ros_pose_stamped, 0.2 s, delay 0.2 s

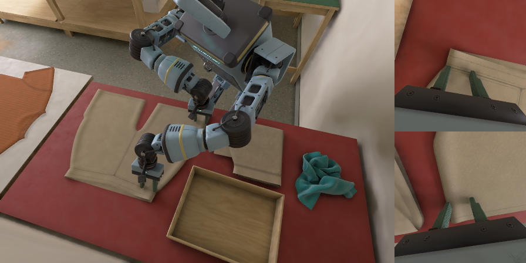R 330 131 18, 0 0 -100, 53 -85 0, 44. L 708 225 17, 36 23 -91, 52 -86 -1, 44. Base. Camera 729 538 833, -36 -39 -85, -73 68 0
right_pose: {position: {x: 0.3298, y: 0.1312, z: 0.0182}, orientation: {x: -0.962, y: -0.274, z: 0.001, w: 0.001}}
right_gripper: {position: 0.0440}
left_pose: {position: {x: 0.7081, y: 0.2247, z: 0.0175}, orientation: {x: -0.941, y: -0.261, z: -0.208, w: 0.062}}
left_gripper: {position: 0.0444}
base: {forward: 0.0000, left: 0.0000, turn_left: 0.000}

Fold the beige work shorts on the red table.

right_pose: {position: {x: 0.3302, y: 0.1312, z: 0.0148}, orientation: {x: -0.962, y: -0.274, z: 0.000, w: 0.001}}
left_pose: {position: {x: 0.7080, y: 0.2246, z: 0.0144}, orientation: {x: -0.941, y: -0.260, z: -0.208, w: 0.062}}
base: {forward: 0.0000, left: -0.0001, turn_left: 0.000}
